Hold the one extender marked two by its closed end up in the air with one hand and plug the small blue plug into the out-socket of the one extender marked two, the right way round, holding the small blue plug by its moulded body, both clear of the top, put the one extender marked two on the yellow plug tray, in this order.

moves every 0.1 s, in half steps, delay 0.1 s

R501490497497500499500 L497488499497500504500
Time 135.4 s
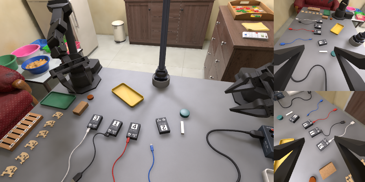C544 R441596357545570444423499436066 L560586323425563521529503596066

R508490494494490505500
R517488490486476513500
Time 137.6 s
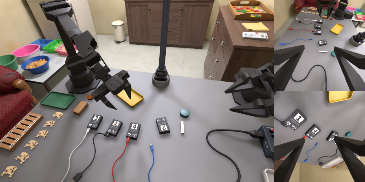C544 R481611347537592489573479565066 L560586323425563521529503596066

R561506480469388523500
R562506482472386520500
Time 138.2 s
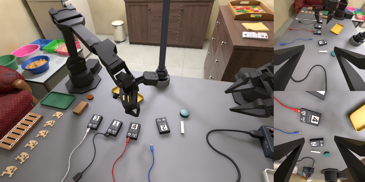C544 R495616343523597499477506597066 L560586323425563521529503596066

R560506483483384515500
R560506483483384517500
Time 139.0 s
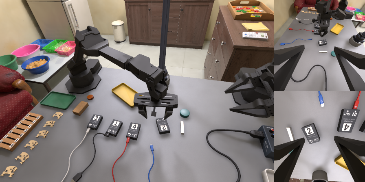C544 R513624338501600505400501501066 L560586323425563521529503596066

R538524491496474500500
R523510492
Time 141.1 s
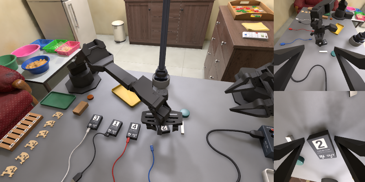C544 R520640336520597515404516521066 L560586323425563521529503596066

R504490498498500496460
R509488500498496496460
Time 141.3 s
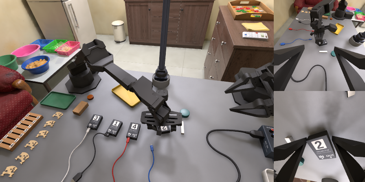C544 R520641336520597516404516522053 L560586323425563521529503596066

R508488503499498498490
R508488503499500498490
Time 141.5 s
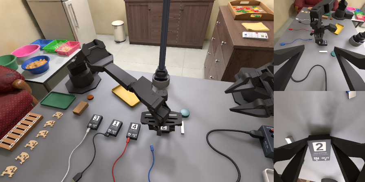C544 R520641336520597515404516521045 L560586323425563521529503596066

R508488503499500498490
R508488503499500498490
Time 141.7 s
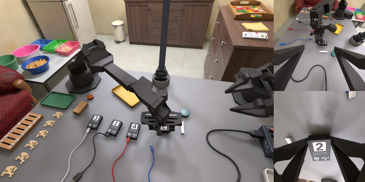C544 R520641336520597516404516521044 L560586323425563521529503596066

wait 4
R506462499497512499500
R503440496497530499500
R499438498499562507500
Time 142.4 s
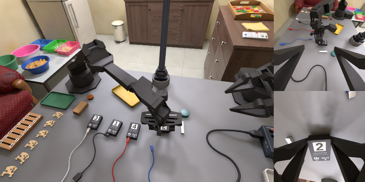C544 R520641336520597516404516523044 L560586323425563521529503596066

R496442500501582513500
R495472503501576513500
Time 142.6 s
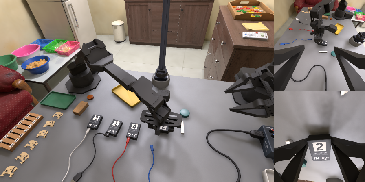C544 R519640336518597514410510542044 L560586323425563521529503596066

R495502504502550510500
R499504503500524504500
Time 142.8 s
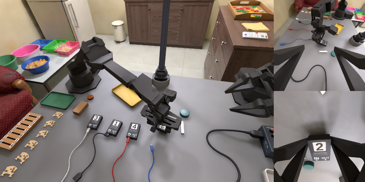C544 R518640336516598513419505559044 L560586323425563521529503596066

hold
hold
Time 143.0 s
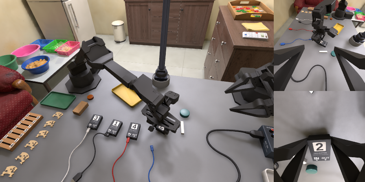C544 R517641337514598512425503566044 L560586323425563521529503596066

R504492498497504499512
hold
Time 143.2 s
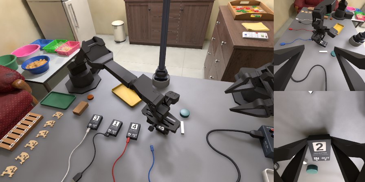C544 R517641337514598512425503566044 L560586323425563521529503596066

hold
R503490501
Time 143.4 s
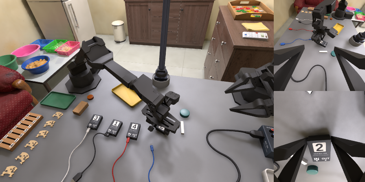C544 R518642337514598511426503567054 L560586323425563521529503596066

R503488501501500497500
R505480497507498490500
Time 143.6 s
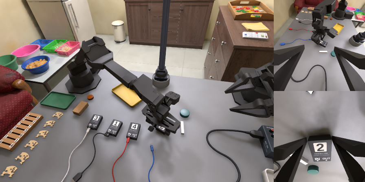C544 R518642336515598511426503567056 L560586323425563521529503596066

R506470495516496482500
R507468492528494471500
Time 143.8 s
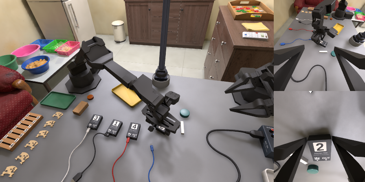C544 R518642337516598514426503567056 L560586323425563521529503596066

R505468491538496464500
R503478492540498463500
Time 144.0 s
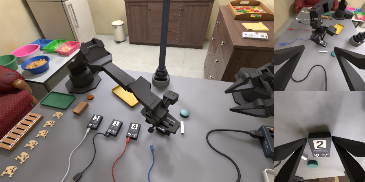C544 R518640337522595522424503565056 L560586323425563521529503596066

R502486495536500468500
R505486497524500476500
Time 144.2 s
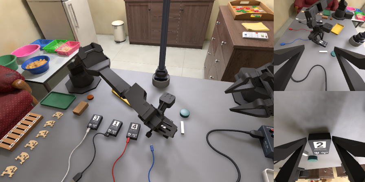C544 R518640337530589533424502565056 L560586323425563521529503596066

hold
hold
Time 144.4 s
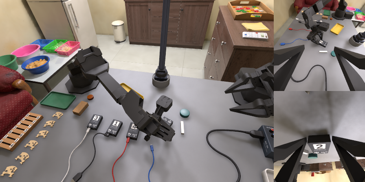C544 R517641337535585539424501565056 L560586323425563521529503596066

hold
R509482496498500496460
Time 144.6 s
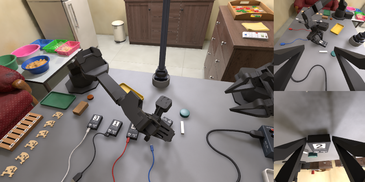C544 R518641337536584541424501566056 L560586323425563521529503596066

R509482496498500496460
R507482497498500496460
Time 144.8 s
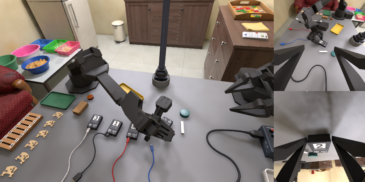C544 R518641337536584541424501565050 L560586323425563521529503596066

R507482497498500496460
R507482497497500495490
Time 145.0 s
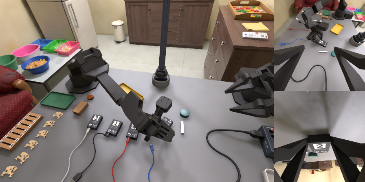C544 R518641337536584541424501565044 L560586323425563521529503596066

R507482497497500495490
R507482497497500495490
hold
R505482497498500496500
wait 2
R504450494495504494500 L480500494493508499500
R497422493493512490500 L458512491487516495500
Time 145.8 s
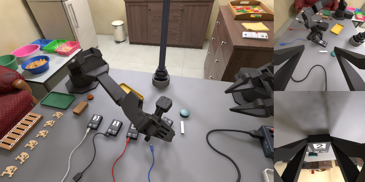C544 R518641337537584541424501565044 L560586323425563521529503596066

R479402503493522490500 L428532487479530488500
R462386513491534491500 L405546485475538485500
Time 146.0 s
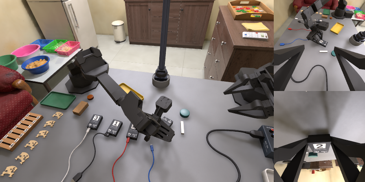C544 R517640337537584541425500566044 L559588323426564522532504595066

R441392530492544493500 L391558485474544481500
R424408545495550494500 L387562485473548480500
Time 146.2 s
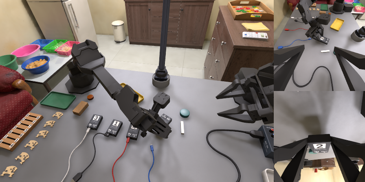C544 R515635339541583537430502572044 L552592322432569525541508591066

R411426555497554493500 L387564485473548480500
R405442562497556493500 L387564485471550480500
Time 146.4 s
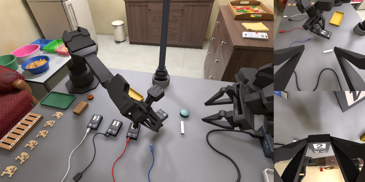C544 R509629342545584531440502580044 L544598321440574529553510584066

R403458566497560495500 L387562485473550480500
R403470570496560495500 L389560484473550480500
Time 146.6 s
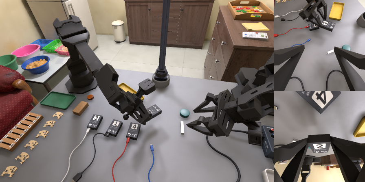C544 R501626347549583525453502588044 L535604320448580531564512576066

R406478573496560497500 L389560484473548480500
R409484574496558497500 L389560484471548480500
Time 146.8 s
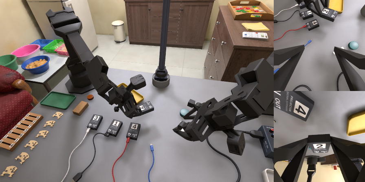C544 R494626353552583517468501595044 L526610319458585532575513565066

R418486570498556496500 L391560485472546482500
R427488565497552495500 L397560487474542483500
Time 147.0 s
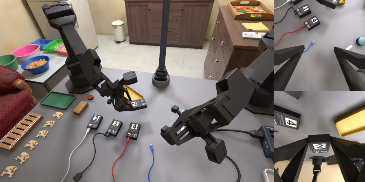C544 R486625360554584508484501599044 L517616318467589531583512554066

R441488554496544495500 L417554493481530489500
R455490541496536497500 L441544497487518495500
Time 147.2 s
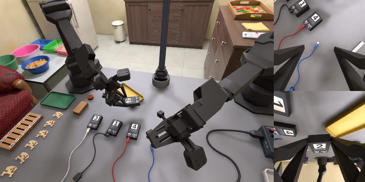C544 R480626365555584501499500600044 L509622317476593528590511542066

R474490525496522497500 L467522496
L482502495495502504500
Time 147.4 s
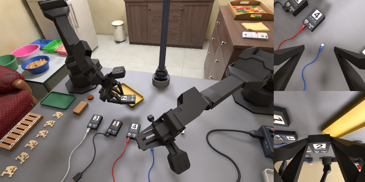C544 R475626369554584494510500600044 L504628317481595526593509536066

R497488504495504498500
hold
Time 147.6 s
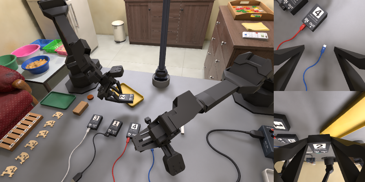C544 R474626371554584492514500599044 L502630317482595525593509535066

hold
L498476490499500507464
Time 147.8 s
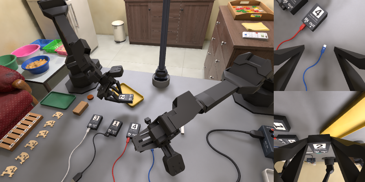C544 R473626371554584492515500599044 L502630317482595525593509535066

L505478482
L514514478503502505500
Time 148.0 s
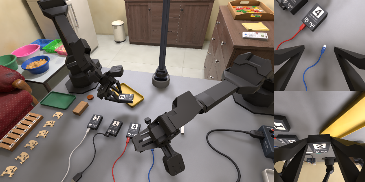C544 R473626371554584492515501599044 L502630317482595525593509535063

L523552474505502502500
L520560477507502501500
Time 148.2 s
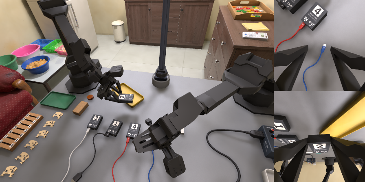C544 R473626371554584492515501599044 L503632316482595526594509534045

L513554485
L506536493
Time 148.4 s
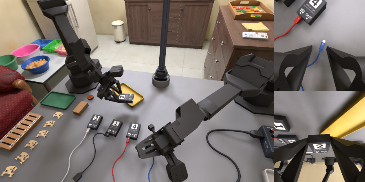C544 R473626371554584492515501599044 L505637314482594528594508533030

L497518499
hold
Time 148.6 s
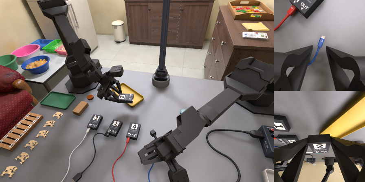C544 R473626371554584492515501599044 L507642313483594530594507533030

hold
hold
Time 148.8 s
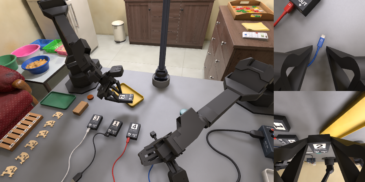C544 R473626371554584492515501599044 L507643313483594530594507534030

L491472500496502506500
L488454503495504509500
L487450506493506510500
L485452511
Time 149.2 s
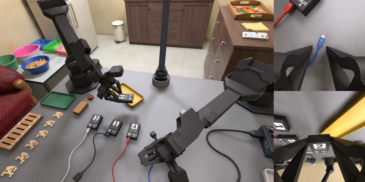C544 R473626371554584492515501599044 L507643313483594530594507533030

hold
hold
